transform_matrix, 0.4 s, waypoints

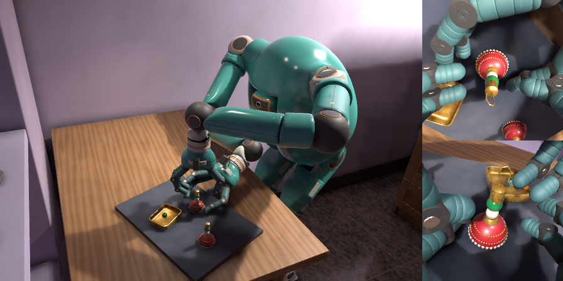R 538 244 36, 91 24 -33, 32 -92 22, 66, tips 0 -39 146, 12 52 146, -12 37 147. L 537 242 61, 0 0 -100, -80 60 0, 49, tips 0 34 131, 12 -32 132, -12 -33 132. Base. Camera 902 924 663, -44 -75 -49, -87 49 4
right matrix: 0.253 0.323 0.912 0.538 0.309 -0.920 0.240 0.244 0.917 0.222 -0.333 0.036; gripper: 0.066; thumb: 0.000 -0.039 0.146; index: 0.012 0.052 0.146; middle: -0.012 0.037 0.147
left matrix: -0.595 -0.803 0.001 0.537 -0.803 0.595 -0.002 0.242 0.001 -0.002 -1.000 0.061; gripper: 0.049; thumb: 0.000 0.034 0.131; index: 0.012 -0.032 0.132; middle: -0.012 -0.033 0.132
base: 0.000 0.000 0.000

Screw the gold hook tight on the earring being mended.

right matrix: 0.253 0.323 0.912 0.538 0.309 -0.920 0.240 0.244 0.917 0.221 -0.333 0.036; gripper: 0.062; thumb: 0.000 -0.038 0.146; index: 0.012 0.042 0.146; middle: -0.012 0.038 0.147
left matrix: -0.595 -0.804 0.001 0.537 -0.804 0.595 -0.002 0.242 0.001 -0.003 -1.000 0.064; gripper: 0.050; index: 0.012 -0.033 0.132
